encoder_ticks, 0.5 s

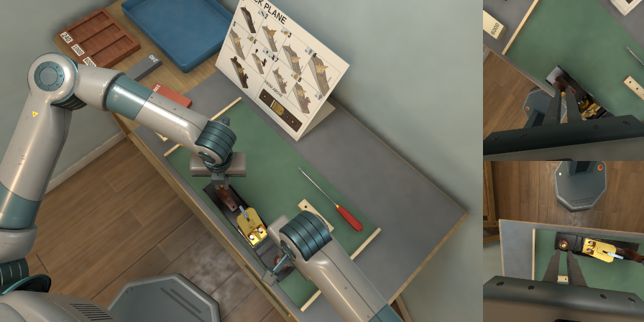R joints 112 51 -92 123 -71 95 -91, 479 -245 162, 0 0 -100, 28 96 0, 17. L joints 113 16 -102 101 -69 81 115, 548 2 131, 0 0 -100, 56 -83 0, 12. Torso joints 620. Base. Camera 324 -221 1012, 32 23 -92, 57 -82 0
3319,2631,1000,3448,1242,3128,1009,17,3335,2231,885,3198,1258,2969,3359,12,620,0,0,2048

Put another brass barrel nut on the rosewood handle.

3319,2630,1000,3448,1242,3128,1009,17,3328,2233,888,3201,1250,2970,3316,0,620,0,0,2048
